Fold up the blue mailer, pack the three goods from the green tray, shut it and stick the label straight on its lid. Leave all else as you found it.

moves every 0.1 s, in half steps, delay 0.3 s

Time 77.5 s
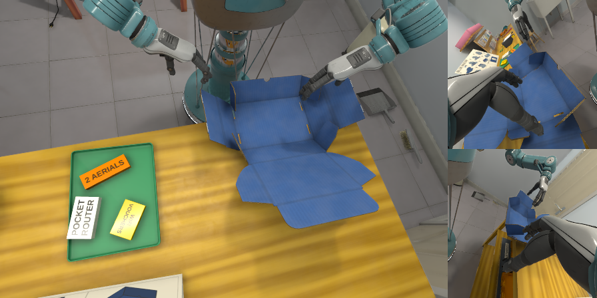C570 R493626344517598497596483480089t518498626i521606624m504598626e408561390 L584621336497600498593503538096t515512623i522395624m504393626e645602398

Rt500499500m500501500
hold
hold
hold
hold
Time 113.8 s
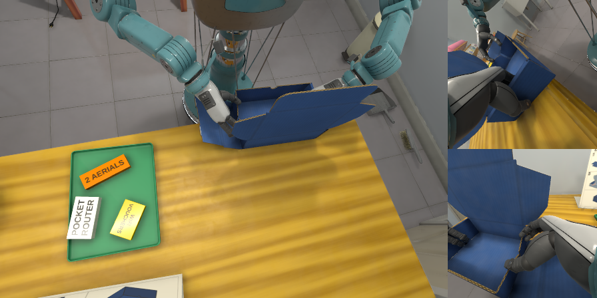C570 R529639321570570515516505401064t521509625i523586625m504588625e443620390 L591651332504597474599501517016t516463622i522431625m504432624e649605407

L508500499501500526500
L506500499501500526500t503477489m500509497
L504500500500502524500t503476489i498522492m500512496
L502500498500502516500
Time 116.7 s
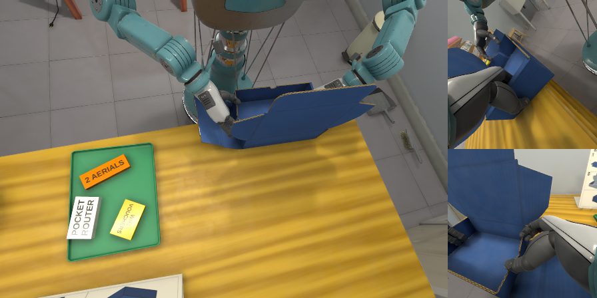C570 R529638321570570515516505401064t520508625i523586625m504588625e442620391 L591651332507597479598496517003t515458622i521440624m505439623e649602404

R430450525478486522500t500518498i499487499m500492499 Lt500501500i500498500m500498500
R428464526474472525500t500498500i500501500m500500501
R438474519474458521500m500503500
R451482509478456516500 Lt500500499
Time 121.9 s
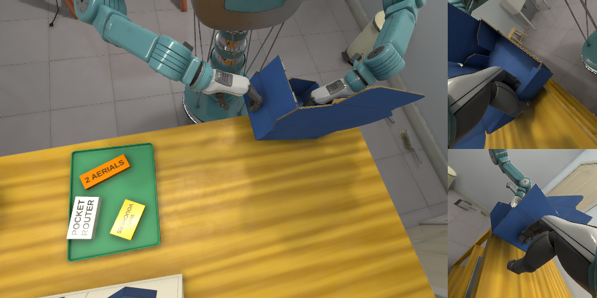C570 R529630324535593489593464492051t515509624i520572624m503577624e441611376 L593651333507597478598497517008t516465623i521442624m504440623e650602405

R540544514495480525500i502530499m502523503 Lt501473491i500497501
R504498500502502498500i503532498m502526503 L502502498500500502500t501468490
Ri503532497m503528502 Lt501465488i500498500
Ri503529496m504523499 L490504497t501466488
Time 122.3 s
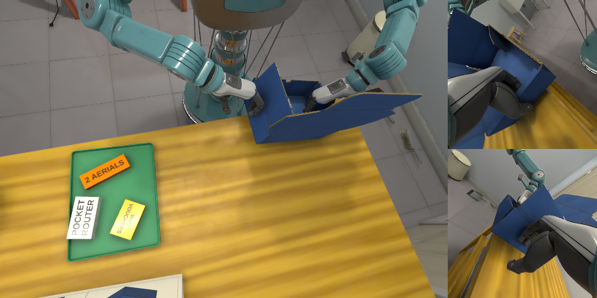C570 R531634323523596484597477499047t515509624i520571625m503570623e444611372 L594651333508597479598495518015t515473624i521444623m504441623e650602406

Lt502470488
R515510505i502523496m503512498
R515518507502498500500m503509499 Lt500493499i500499502m500500503
R509534511503502490500m502507499 Lt501500500
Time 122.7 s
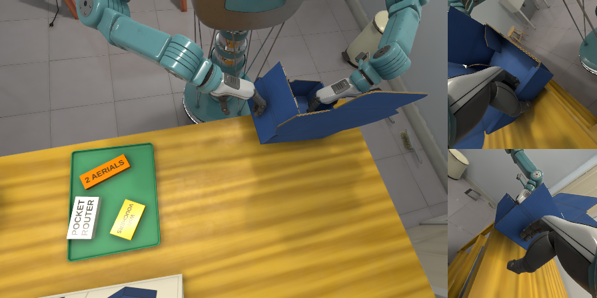C570 R530633322525595483597474497063t515509624i521585625m504589626e443610373 L597651333509597479598495518010t514466624i521441623m504441623e651602407

R503548514502504484500i501521497m502506500 Lt501500500i500500501m500502501
R499554512504506479500m502505500 Lt500497500i500504500m500505500
R493552509504508477500i502520497m502502500 Lt500496499m500505500
R485548506502508478500i502519497m501500500 Lt500494499i500504500m500505500
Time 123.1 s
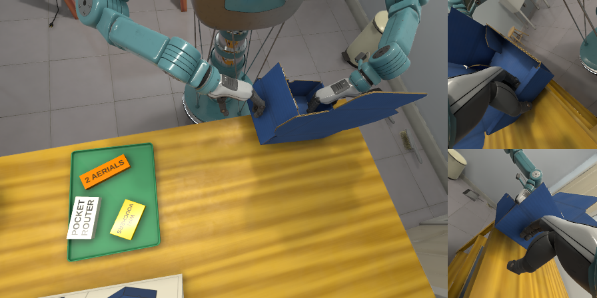C570 R529635322528594483596471495065t515509624i521586625m505591625e442611375 L596651333508597479598496518015t515470625i522440625m504440625e651602406

R476542502502508480500i503517498m500496500 L494504499i500504500m500505500
R468532497502508482500i503513498m498492500 Lt500494499i500504500m500504500
R459524494500508482500i502507499m498492500 Li500505500
R451516493500508482500i501499500 Lt502484496i499506497m500503498
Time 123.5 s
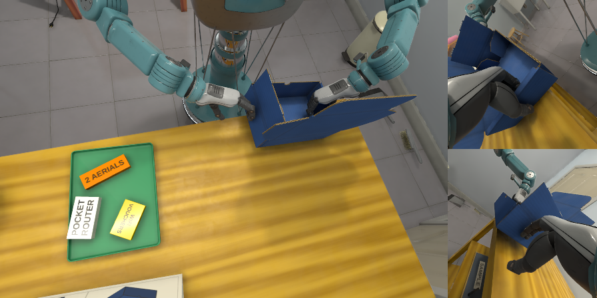C570 R527644323542589483589455489068t515509624i520591625m506594625e439616385 L595651333507598479598496518015t515475625i522444625m504446625e650602406

R447510493502508484500i500495501 Lt503471490i498513493m500507496
R445504492502508484500i500492501 Lt505462483i498520488m501511493
R445502492500508484500i499491501 Lt504466485
R445498492500508484500t499496500i499490501 Li499522488m500513492
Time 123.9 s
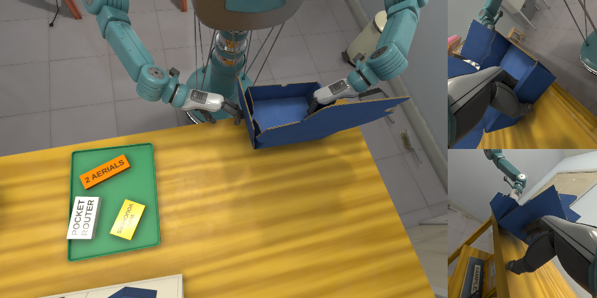C570 R519649322554582481581444484068t515510624i523601624m504585626e438618394 L595651333508597479598496518006t515471624i521449625m504450625e650602406

R449498491501508486500i499492501 Lm497514492
R455496493501506490500t499496500i499494500
R467498493501504494500
Rt500499500
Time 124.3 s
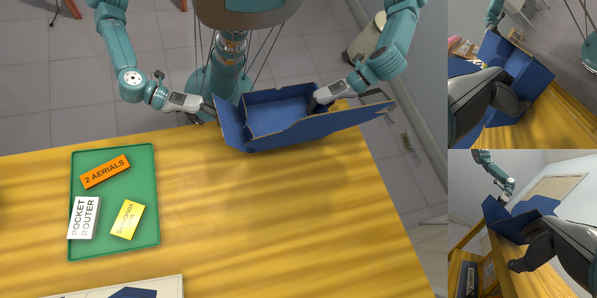C570 R508648321562576478573435479062t515511624i522590625m504585626e437619399 L595651333507597479598496518003t515467624i521449624m507449625e650602406

R496500500t500501500
hold
hold
R503490494500498498500 L498500500501498492500
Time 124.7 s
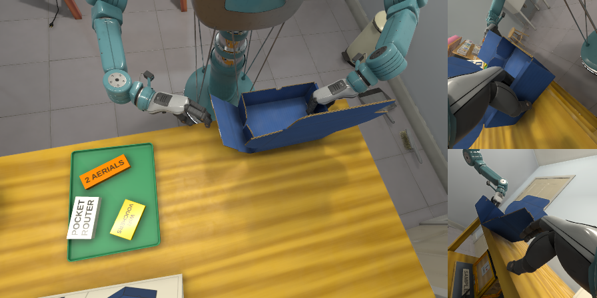C570 R501647319565572477568431476062t515508624i521584625m504585626e437619401 L595651333507597479598496518003t515467624i521449624m505449625e650602406

R507480489 L498502500503496486500
R507476485500496498500 L496502500503496486500
R507476485500496498500 L498502500503494486500
R509476487500496498500 L498502498502494484500t504466484i498520489
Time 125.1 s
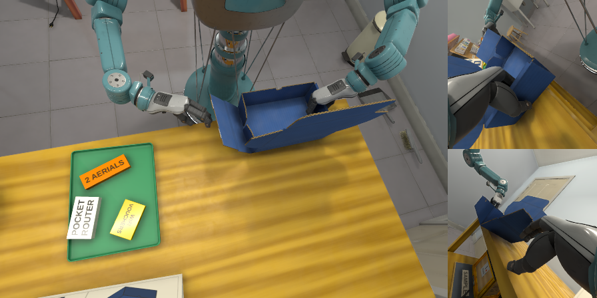C570 R502646319566572477568430477061t515509624i521584625m504585626e437619400 L595651333511597479598493518003t515467624i521449624m505449625e650602405

R507478487500498498500 L498502498503496486500
R503486492 L498500500503498490500
L498500500502498496500
hold
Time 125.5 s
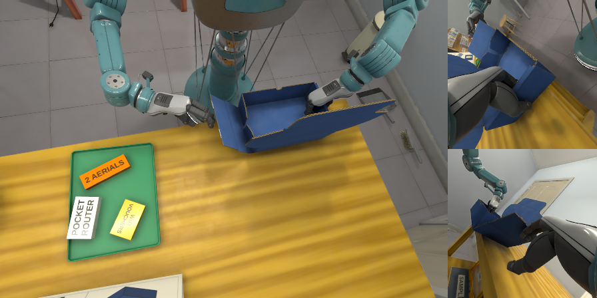C570 R503641316567571479568429479061t515509624i521584625m504585626e437618397 L595652333522596482596482522003t515468624i521449624m505450625e648601402

hold
R524480503500496504500
R547462505503494508500
R553458507503492510500e485478471
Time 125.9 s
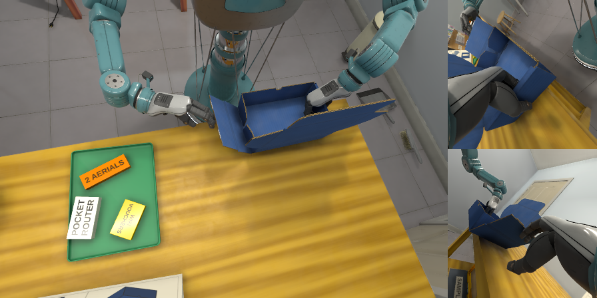C570 R504640315568571479567429479061t515509624i521584625m504585626e437618395 L594652333525595483595479523003t515468624i522449624m505450624e647601401

R549466509503492510500
R545472509503492512500
R547476509501492510500 Li497519490m500512493
R549482509501492510500
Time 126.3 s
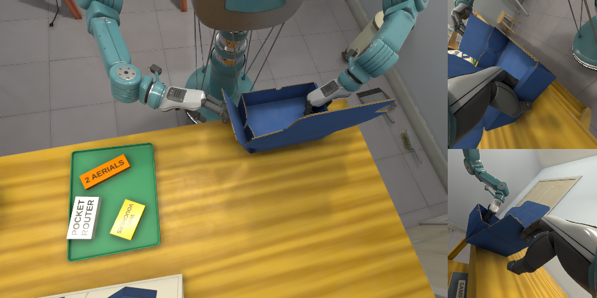C570 R512633316564575483572433481061t515509624i521584625m504585626e435615392 L594652333525595483595479523003t515468624i522449624m505450624e647601401

R547486509503492510500
R529492505 Lm498514492
Ri500501501
R502500502
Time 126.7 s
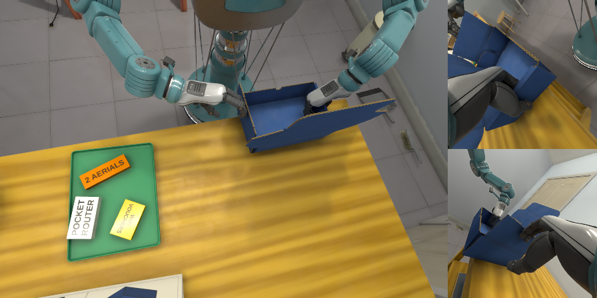C570 R522629319559580488578440484061t515509624i521584625m504585626e435612385 L594652332525595483595479523003t516468624i522450624m508449625e647601401

Lm501512493
Ri500501500
R502500500500500502500
R514498503501496506500
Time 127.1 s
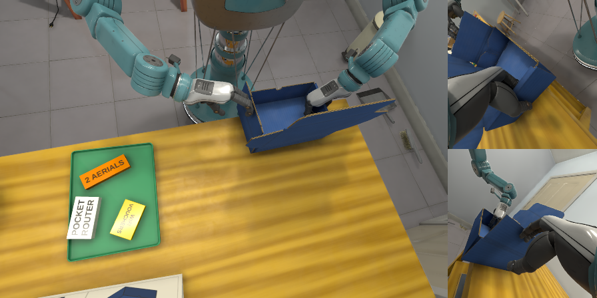C570 R525628319558581489579441485061t515509624i521584626m504585626e436612382 L594652333525595483595479523003t515468624i522450624m503450624e647601401

R527498505501492512500
R533500505501488514500i500501499
R530502503502488516500
R526506503500490516500
